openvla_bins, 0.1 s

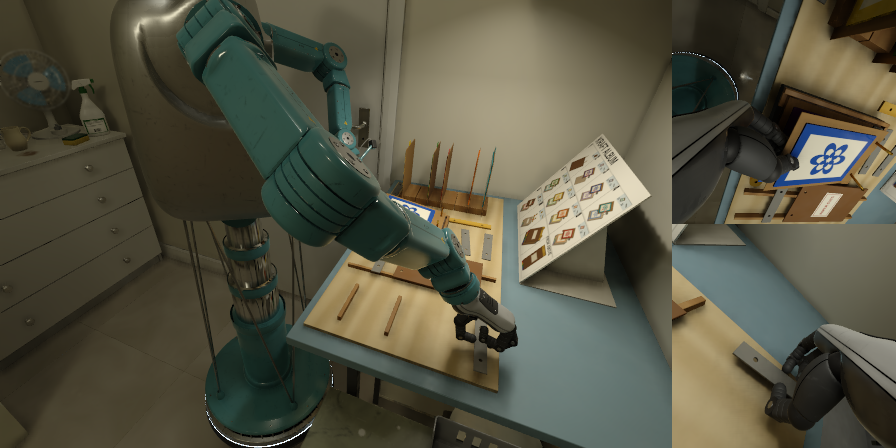R 267 226 619, 1 85 53, 92 20 -33, 8, tips 17 30 107, 18 63 108, 6 43 66. L 141 -58 983, 65 57 -51, 12 -73 -67, 0, tips 16 -40 124, 22 -53 125, 4 -53 125. Base. Camera 540, -1 -85 -52

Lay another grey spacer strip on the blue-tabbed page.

128 126 127 128 128 128 0 128 128 128 128 128 128 128 128 128 128 128 128 128 128 128 0 128 128 128 128 128 128 128 128 128 128 128 128
